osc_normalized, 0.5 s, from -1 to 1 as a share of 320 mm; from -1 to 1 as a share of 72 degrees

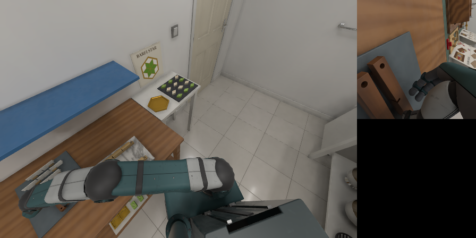R 196 765 58, 57 24 -79, -59 79 -18, 27, tips 15 26 125, 24 68 125, 6 68 125. Base. Camera 10 155 753, 56 -15 -81, -25 -97 0

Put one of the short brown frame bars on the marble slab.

[-0.001, -0.003, -0.082, 0.000, 0.000, 0.000, 0.43, 0.000, 0.000, 0.000, 0.000, 0.000, 0.000, 0.000, 0.000, 0.000, 0.000, 0.000, 0.000]
